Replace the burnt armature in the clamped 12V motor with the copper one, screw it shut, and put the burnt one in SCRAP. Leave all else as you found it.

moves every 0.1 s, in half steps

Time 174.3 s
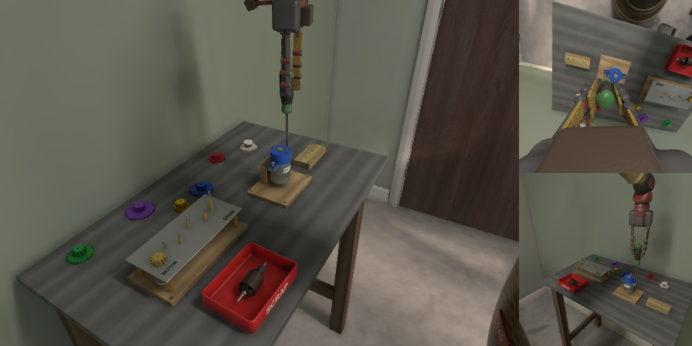C534 R510577448500600500462500408032e574464376

R502500494500576500500
hold
R503498497499506502500
hold
hold
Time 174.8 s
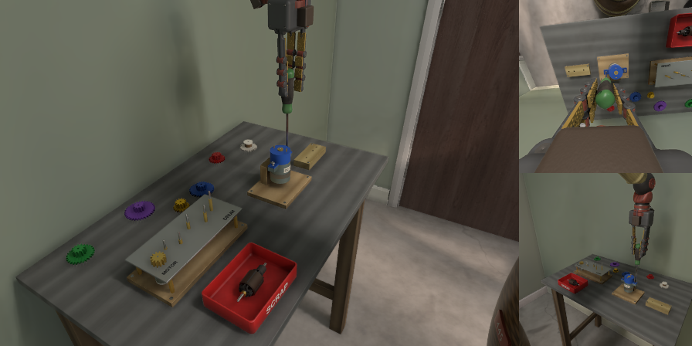C534 R510577448500600500441500419032e574464376

R501492496
R502486494500490500500
R501484496500452500500
R501488498500410500500
R502494501500386500500
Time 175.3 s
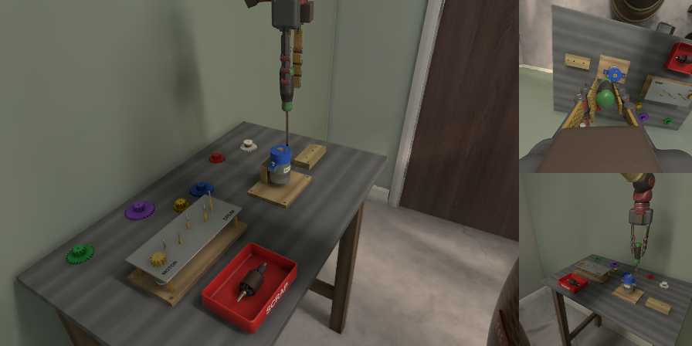C534 R510575448500600500478500402032e574463375

R502496501499380502500
R500496500500380503500
R498494499502380501500
R500494497502380501500
R498496496500380500500
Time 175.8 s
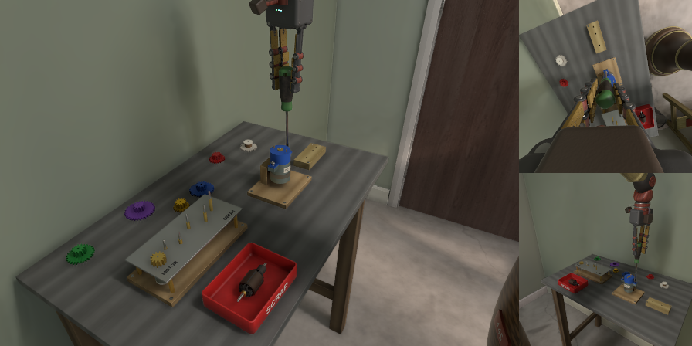C534 R510575448499600500566500425032e574464375

R500496497500380500500
R500496497500380500500
R500494497502380501500
R499496494502380501500
R499496494502380501500
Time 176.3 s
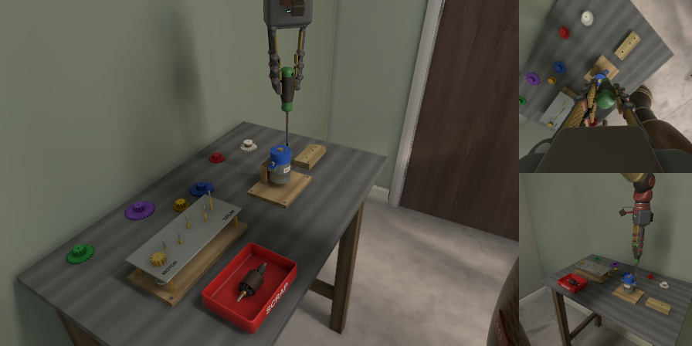C534 R509575448499600500596501529032e574464375

R501496493500380500500
R501496496500380500500
R501496496500380500500
R504496495500380500500
R504496495502380501500
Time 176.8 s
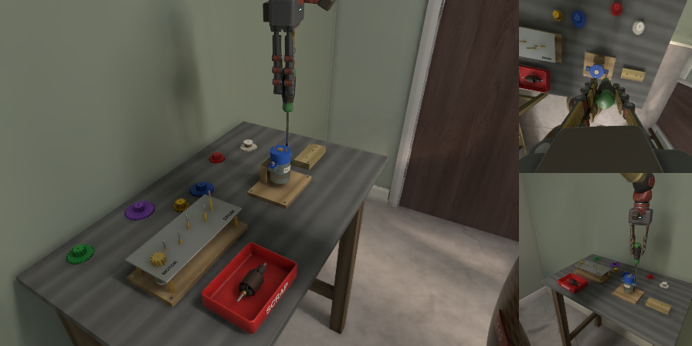C534 R509575447500600499523501597032e573464375

R504494495502380501500
R504494495502380501500
R504496495500380500500
R504498495500384500500
R503498497500402500500
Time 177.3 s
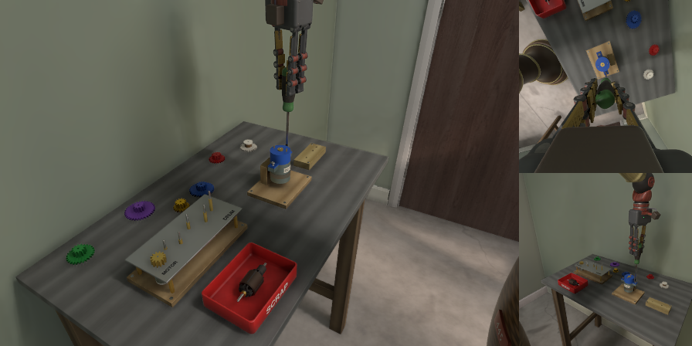C534 R510575447500600499429500571032e574463375

R503498497502428501500
R503502497502460501500
R503506497500488500500
R503506497500520500500
R503504497500548500500
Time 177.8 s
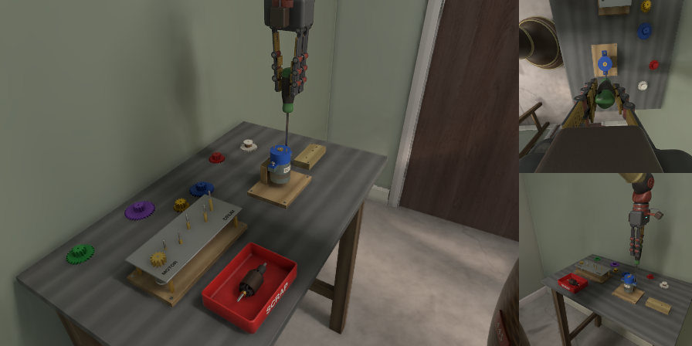C534 R510576447499600500417499555032e574464375

R501504496500582500500
R500504497498606499500
R498504499498620499500
R498504499500622500500
R498500499502622501500
